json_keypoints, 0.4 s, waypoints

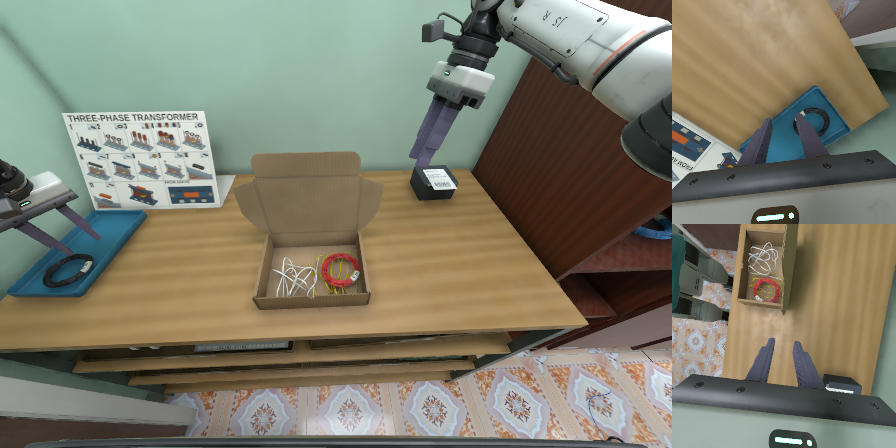R 589 -181 272, -13 23 -96, 99 5 -12, 34. L 481 610 111, 10 14 -99, -83 55 -1, 44. Base. Head 0 47. Camera 150 0 530, 68 0 -73, 0 -100 0
{"right": {"points": [603.8, -209.1, 387.7, 561.8, -182.3, 275.2, 615.6, -179.7, 268.8]}, "left": {"points": [469.4, 593.6, 229.1, 454.2, 627.7, 110.6, 507.9, 592.1, 111.0]}, "base": [0.0, 0.0, 0.000], "head": [0.001, 0.822]}

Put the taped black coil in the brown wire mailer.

{"right": {"points": [603.7, -209.0, 387.8, 561.6, -182.3, 275.3, 615.5, -179.6, 268.9]}, "left": {"points": [475.5, 654.7, 203.9, 468.2, 697.6, 87.5, 519.1, 657.9, 87.6]}, "head": [0.002, 0.819]}
